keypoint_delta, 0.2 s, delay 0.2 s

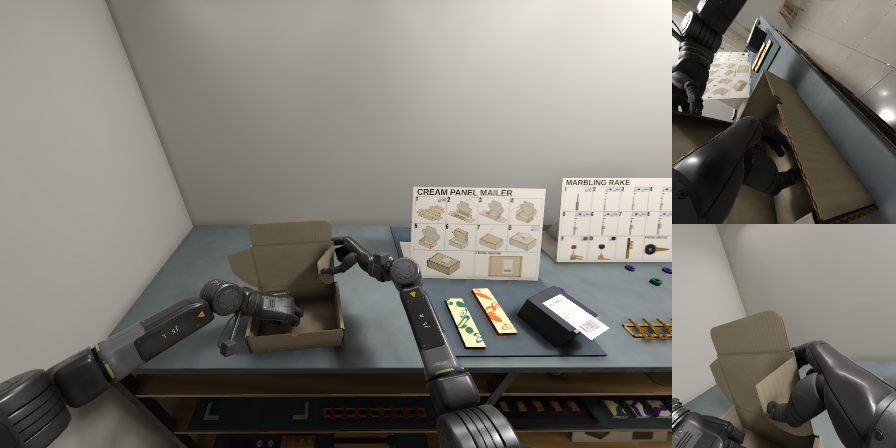R -32 475 515, -89 45 4, -15 -38 91, 40, tips 16 14 124, 24 74 126, 6 63 126, -10 41 66, -22 39 59. L -140 631 431, 2 94 35, -99 5 -9, 25, tips 15 -27 124, 24 -67 125, 6 -66 125, -10 -40 66, -22 -39 60. Base. Head 0 35. Camera 650, 0 57 82, 100 0 0

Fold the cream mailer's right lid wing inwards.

R497503504497495513501506488t500511499i500495499m500497499r500500498l501500499 L502510499489501499503502500t499500500i503486503m500500500r500499500l501500500 B500500500
